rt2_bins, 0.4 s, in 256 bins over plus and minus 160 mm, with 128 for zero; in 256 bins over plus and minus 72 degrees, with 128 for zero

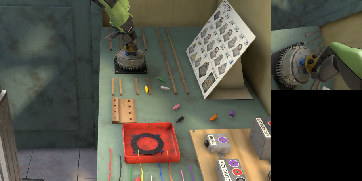R 351 -537 107, 23 -50 -84, 92 38 3, 3, tips 15 33 125, 16 60 125, 7 44 74, -10 40 65. Base. Camera -1148 -604 814, 85 3 -53, 5 -100 3

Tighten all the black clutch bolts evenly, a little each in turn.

0 129 128 128 131 129 111 254 129 134 126 128 123 126 128 128 126 128 128 126 128 128 128
